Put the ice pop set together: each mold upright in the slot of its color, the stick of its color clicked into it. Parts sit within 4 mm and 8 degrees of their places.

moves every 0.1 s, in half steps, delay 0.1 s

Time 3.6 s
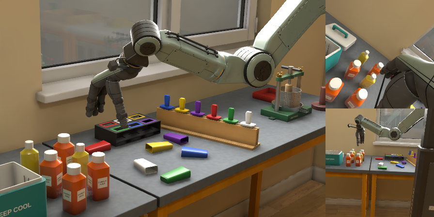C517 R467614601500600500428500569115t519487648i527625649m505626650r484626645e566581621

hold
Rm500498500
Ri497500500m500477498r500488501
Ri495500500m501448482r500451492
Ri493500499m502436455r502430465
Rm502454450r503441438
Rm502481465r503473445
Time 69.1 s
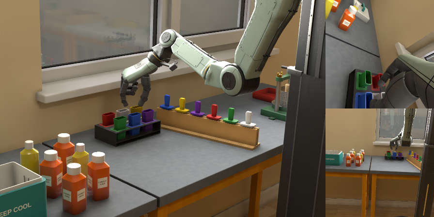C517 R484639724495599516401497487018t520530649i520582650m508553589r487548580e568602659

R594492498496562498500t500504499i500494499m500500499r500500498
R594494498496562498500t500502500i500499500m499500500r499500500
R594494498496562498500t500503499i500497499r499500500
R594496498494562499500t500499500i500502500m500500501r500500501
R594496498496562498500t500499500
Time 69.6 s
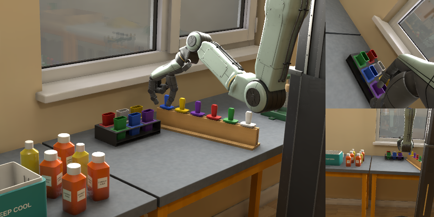C517 R510637723503599511411497545014t520532648i521579649m508553589r486548580e584607640

R596496500496562498500
R596496500496562500500
R596496498496562500500
R594496498498562500500
R596498500498562502500
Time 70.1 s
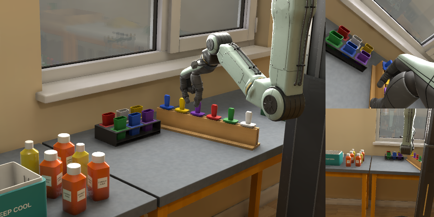C517 R537635722505600505452498588016t520531648i521580650m508553590r487548580e593608625

R596498498498562502500
R596498498498562500500
R596498498498562502500
R598500498498564502500
R596502500498562500500
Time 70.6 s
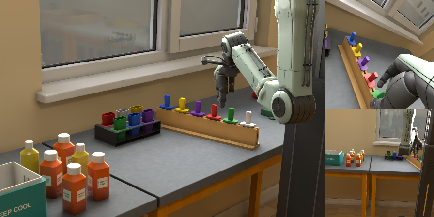C517 R563634721502600500510499600016t520531648i521581650m508553590r487548580e597606616

R594502498500560500500
R584504497500554502500
R568508498500546502500
R540508501500528498500
R514504501
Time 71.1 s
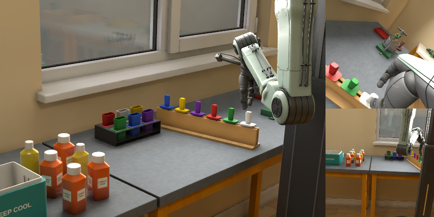C517 R583635720499600500552500585016t520531648i521581650m508553590r487548580e595606614

R502502500500502498500
R500502500
R500502500
R500518500t500504500i500497500
R500540500
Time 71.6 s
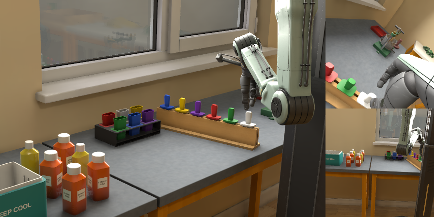C517 R583637720500600500553500585015t520532648i521580650m508553590r487548580e595606613

R500548500t500504500i500496500
R500544498t500503500i500496500
R500536498t499503500
R500528500t499503500i500496500
R500518500t500503500i501496500
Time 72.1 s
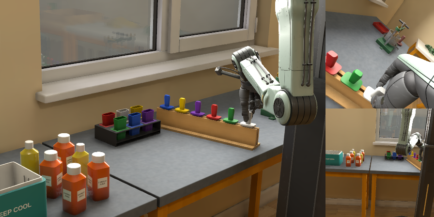C517 R583648720500600500553500585007t519538648i521574650m508553590r487548580e596605611

Rt500503500i500496500
Rt500503500i500496500
Rt500504500i500496500
Rt500499500i500496500
R500492500t500501500i500499500
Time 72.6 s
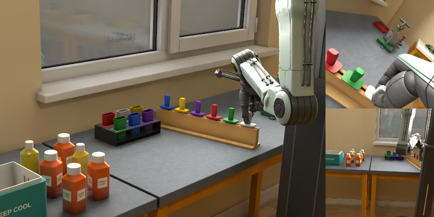C517 R583649720500600500553500585001t519541649i521569650m508553590r487548580e596605610

R500470500t501506498i501495498m500500499r500500499
R500446500t501512497i501491497m500499496r500500496
R496420498500498498500t501513496i502489496
R483414489500492498500m500500496r500500496
R448440474498480500500i502488496m500500496r500500497
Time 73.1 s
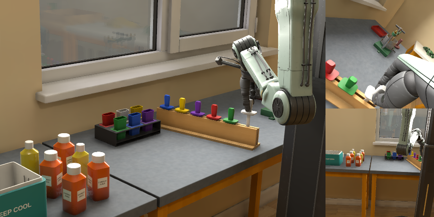C517 R582633719500600501550499586000t519542648i522568650m508552586r487548576e596606613

R417468463498472500500m500500496r500500497
R401482464498468500500m500500496r500500497
R397488473498468500500t502511497m500500496r500501497
R394490483498468502500
R391490491498468502500m500500497r500501497
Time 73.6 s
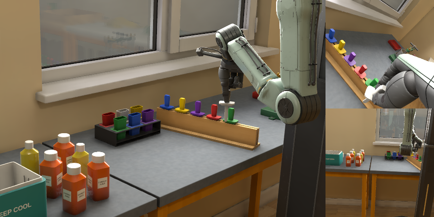C517 R556627711501600500524499597000t519542648i522568650m508553579r487549571e599607619

R389492495498468502500
R390494501498466502500m500501497r500501498
R390494505498466502500
R393492511500468502500r500502499
R393494515500468502500
